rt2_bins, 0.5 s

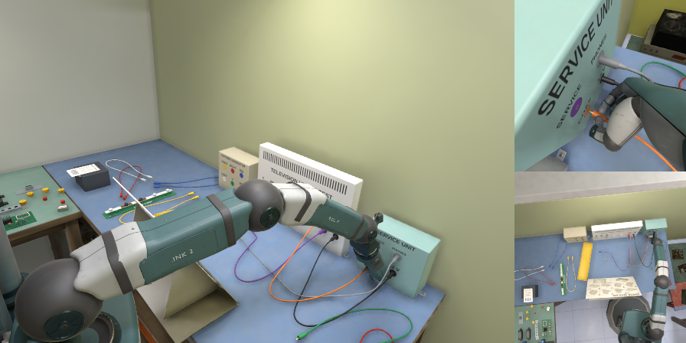R 821 119 38, 30 64 -71, 31 -77 -56, 0, tips 17 35 106, 19 55 107, 7 45 63. Base. Camera 157 -439 720, 39 81 -43, 91 -41 5

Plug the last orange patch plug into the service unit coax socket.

0 129 129 132 125 149 128 255 129 130 127 129 126 127 128 128 128 128 128 128
